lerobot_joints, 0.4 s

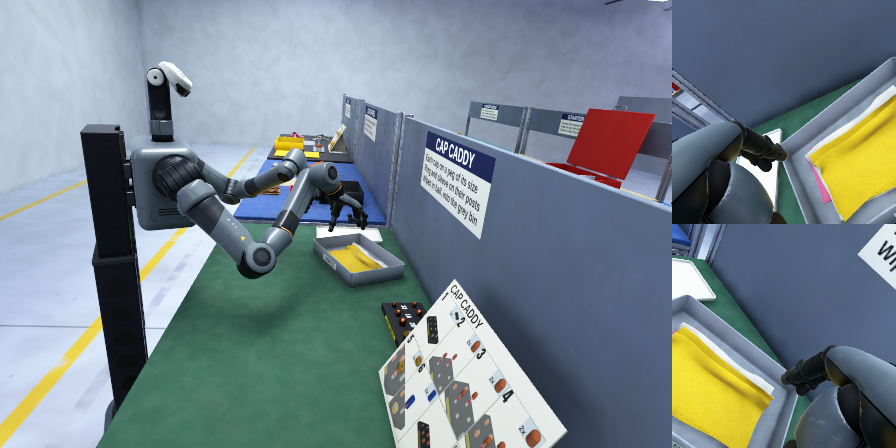R joints 30 29 -17 113 23 -96 33, 606 -193 203, 0 1 -100, 100 2 0, 96, tips 17 -13 122, 29 105 124, 6 107 125, -13 40 67. L joints 45 22 -40 106 18 -100 56, 599 27 200, 0 1 -100, -100 -2 0, 96, tips 17 13 122, 29 -105 124, 6 -107 125, -13 -40 67. Torso joints 670. Base. Camera -12 -1338 665, 42 84 -33, 90 -43 6
{"right_j1.pos": 30.4, "right_j2.pos": 29.1, "right_j3.pos": -16.8, "right_j4.pos": 113.4, "right_j5.pos": 22.8, "right_j6.pos": -96.3, "right_j7.pos": 32.5, "right_grip.pos": 100, "right_thumb_x.pos": 16.8, "right_thumb_y.pos": -12.5, "right_thumb_z.pos": 121.7, "right_index_x.pos": 28.9, "right_index_y.pos": 104.9, "right_index_z.pos": 123.8, "right_middle_x.pos": 5.6, "right_middle_y.pos": 107.1, "right_middle_z.pos": 124.8, "right_ring_x.pos": -13.1, "right_ring_y.pos": 40.3, "right_ring_z.pos": 66.9, "left_j1.pos": 45.5, "left_j2.pos": 21.8, "left_j3.pos": -40.1, "left_j4.pos": 105.9, "left_j5.pos": 18.0, "left_j6.pos": -99.6, "left_j7.pos": 55.9, "left_grip.pos": 100, "left_thumb_x.pos": 16.8, "left_thumb_y.pos": 12.9, "left_thumb_z.pos": 121.9, "left_index_x.pos": 28.9, "left_index_y.pos": -104.6, "left_index_z.pos": 124.0, "left_middle_x.pos": 5.6, "left_middle_y.pos": -106.8, "left_middle_z.pos": 124.7, "left_ring_x.pos": -13.1, "left_ring_y.pos": -40.3, "left_ring_z.pos": 66.6, "t1.pos": 669.5, "forward.pos": 0.0, "left.pos": 0.0, "turn_left.pos": 0.0}

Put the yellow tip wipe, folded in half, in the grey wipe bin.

{"right_j1.pos": 26.7, "right_j2.pos": 28.2, "right_j3.pos": -18.3, "right_j4.pos": 124.1, "right_j5.pos": 20.2, "right_j6.pos": -103.4, "right_j7.pos": 36.7, "right_grip.pos": 100, "right_thumb_x.pos": 17.0, "right_thumb_y.pos": -12.7, "right_thumb_z.pos": 121.7, "right_index_x.pos": 28.7, "right_index_y.pos": 105.9, "right_index_z.pos": 123.4, "right_middle_x.pos": 5.6, "right_middle_y.pos": 106.7, "right_middle_z.pos": 124.7, "right_ring_x.pos": -13.3, "right_ring_y.pos": 39.8, "right_ring_z.pos": 67.2, "left_j1.pos": 39.0, "left_j2.pos": 25.7, "left_j3.pos": -37.1, "left_j4.pos": 119.2, "left_j5.pos": 18.5, "left_j6.pos": -105.6, "left_j7.pos": 54.9, "left_grip.pos": 100, "left_thumb_x.pos": 17.0, "left_thumb_y.pos": 12.9, "left_thumb_z.pos": 121.9, "left_index_x.pos": 28.7, "left_index_y.pos": -106.3, "left_index_z.pos": 123.6, "left_middle_x.pos": 5.6, "left_middle_y.pos": -106.3, "left_middle_z.pos": 124.6, "left_ring_x.pos": -13.3, "left_ring_y.pos": -40.3, "left_ring_z.pos": 66.7, "t1.pos": 669.6, "forward.pos": 0.0, "left.pos": 0.0, "turn_left.pos": 0.0}
